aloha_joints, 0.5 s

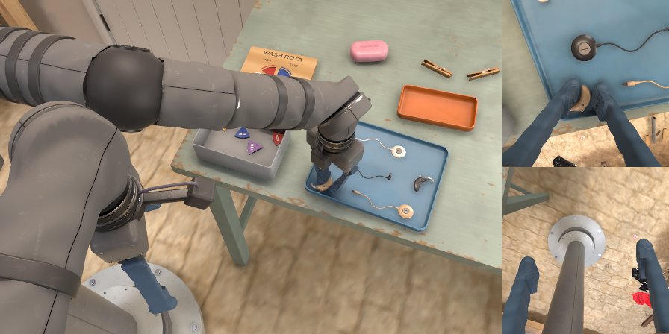R joints 108 19 -89 107 -108 112 -149, 416 0 300, 0 0 -100, 36 -93 0, 124. L joints 99 -18 140 65 39 63 2, 646 266 18, 0 -1 -100, 77 -63 1, 17. Camera 618 -165 858, -14 47 -87, 99 12 -10
[1.736, -0.314, 2.452, 1.129, 0.686, 1.102, 0.038, 0.14, 1.893, 0.334, -1.549, 1.870, -1.879, 1.953, -2.599, 1.00]

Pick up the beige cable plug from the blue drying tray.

[1.775, -0.321, 2.457, 1.148, 0.666, 1.116, -0.026, 0.14, 1.893, 0.334, -1.549, 1.870, -1.879, 1.953, -2.600, 1.00]
